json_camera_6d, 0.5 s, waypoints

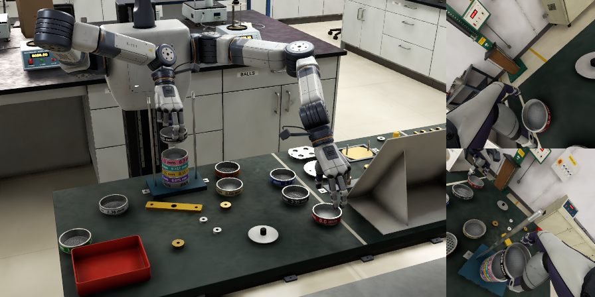R -149 -52 1515, -7 91 40, 34 40 -85, 74, tips 15 4 125, 24 93 126, 6 93 125, -11 43 56, -22 42 51. L 290 126 1395, 9 88 46, -33 -41 85, 95, tips 15 9 124, 24 -101 126, 6 -102 125, -10 -40 66, -21 -39 60. Base. Camera 800, -1 -90 -43
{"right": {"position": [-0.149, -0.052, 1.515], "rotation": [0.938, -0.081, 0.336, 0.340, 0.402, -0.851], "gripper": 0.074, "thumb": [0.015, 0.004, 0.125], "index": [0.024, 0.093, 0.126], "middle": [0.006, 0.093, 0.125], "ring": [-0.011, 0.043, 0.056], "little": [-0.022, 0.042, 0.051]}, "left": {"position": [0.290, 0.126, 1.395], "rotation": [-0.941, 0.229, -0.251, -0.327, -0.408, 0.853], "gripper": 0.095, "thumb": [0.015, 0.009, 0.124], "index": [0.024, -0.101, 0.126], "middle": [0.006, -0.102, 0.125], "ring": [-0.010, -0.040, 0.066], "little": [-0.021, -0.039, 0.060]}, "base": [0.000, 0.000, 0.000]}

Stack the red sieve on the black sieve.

{"right": {"position": [-0.150, -0.033, 1.523], "rotation": [0.938, -0.081, 0.336, 0.340, 0.402, -0.850], "gripper": 0.059, "thumb": [0.016, 0.026, 0.124], "index": [0.023, 0.083, 0.126], "middle": [0.006, 0.080, 0.124], "ring": [-0.011, 0.043, 0.056], "little": [-0.022, 0.042, 0.051]}, "left": {"position": [0.290, 0.147, 1.404], "rotation": [-0.943, 0.225, -0.243, -0.318, -0.409, 0.855], "gripper": 0.095, "thumb": [0.015, 0.009, 0.125], "index": [0.024, -0.102, 0.126], "middle": [0.006, -0.103, 0.125], "ring": [-0.010, -0.040, 0.066], "little": [-0.021, -0.039, 0.060]}, "base": [0.000, 0.000, 0.000]}
